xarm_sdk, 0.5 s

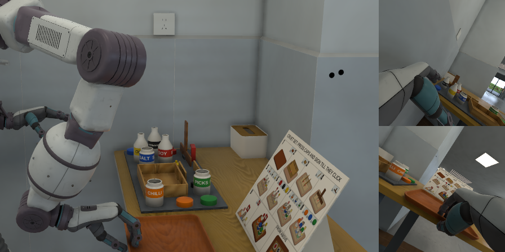R 145 -590 12, 48 -30 -82, 69 -45 57, 13, tips 22 47 153, 34 79 155, 9 80 155. L 373 115 140, 35 -85 -39, -92 -25 -29, 119, tips 21 14 152, 30 -130 154, 6 -130 154. Base. Camera -662 -1641 672, 68 69 -25, 72 -70 2
right.set_servo_cartesian([144.7, -590.5, 11.9, 145.5, -0.7, 57.5])
right.set_gripper_position(91)
right.move_thumb(21.7, 46.7, 153.4)
right.move_index(33.9, 79.3, 154.9)
right.move_middle(9.0, 80.4, 155.0)
left.set_servo_cartesian([372.9, 115.2, 139.6, -143.3, -61.3, -107.9])
left.set_gripper_position(850)
left.move_thumb(21.4, 13.6, 151.9)
left.move_index(29.9, -129.7, 153.6)
left.move_middle(5.8, -130.2, 154.5)
base.move(0.0, 0.0, 0.0)

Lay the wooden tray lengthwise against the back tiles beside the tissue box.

right.set_servo_cartesian([144.9, -591.8, 10.5, 134.5, -0.6, 57.4])
right.set_gripper_position(28)
right.move_thumb(21.7, 50.6, 153.4)
right.move_index(33.8, 77.1, 154.8)
right.move_middle(9.1, 79.7, 154.5)
left.set_servo_cartesian([372.7, 115.2, 139.7, -143.2, -61.3, -108.0])
left.move_index(29.9, -129.6, 153.6)
left.move_middle(5.8, -130.1, 154.5)
base.move(0.0, -0.1, 0.0)
